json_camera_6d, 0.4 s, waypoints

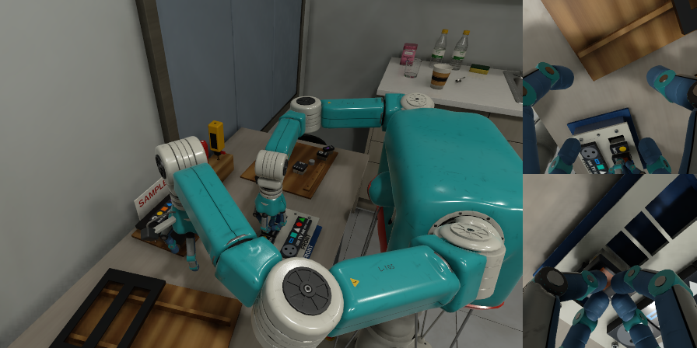R 24 149 927, 0 80 60, 91 25 -33, 10, tips 0 -13 121, 11 0 120, 0 11 120, -10 0 120. L -130 150 664, 1 81 59, -100 3 -3, 76, tips 0 45 123, 44 0 123, 0 -45 123, -44 0 123. Base. Camera 757, 0 -81 -59
{"right": {"position": [0.024, 0.149, 0.927], "rotation": [0.413, -0.545, 0.730, 0.911, 0.251, -0.328], "gripper": 0.010, "thumb": [0.000, -0.013, 0.121], "index": [0.011, 0.000, 0.120], "middle": [0.000, 0.011, 0.120], "ring": [-0.010, 0.000, 0.120]}, "left": {"position": [-0.130, 0.150, 0.664], "rotation": [0.046, 0.589, -0.807, -0.999, 0.033, -0.033], "gripper": 0.076, "thumb": [0.000, 0.045, 0.123], "index": [0.044, 0.000, 0.123], "middle": [0.000, -0.045, 0.123], "ring": [-0.044, 0.000, 0.123]}, "base": [0.000, 0.000, 0.000]}

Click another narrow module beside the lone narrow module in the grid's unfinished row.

{"right": {"position": [0.024, 0.169, 0.941], "rotation": [0.413, -0.538, 0.735, 0.911, 0.248, -0.330], "gripper": 0.022, "thumb": [0.000, -0.017, 0.123], "index": [0.018, 0.000, 0.123], "middle": [0.000, 0.018, 0.123], "ring": [-0.018, 0.000, 0.123]}, "left": {"position": [-0.130, 0.150, 0.664], "rotation": [0.046, 0.589, -0.807, -0.999, 0.033, -0.033], "gripper": 0.076, "thumb": [0.000, 0.044, 0.123], "index": [0.044, 0.000, 0.123], "middle": [0.000, -0.045, 0.123], "ring": [-0.045, 0.000, 0.123]}, "base": [0.000, 0.000, 0.000]}
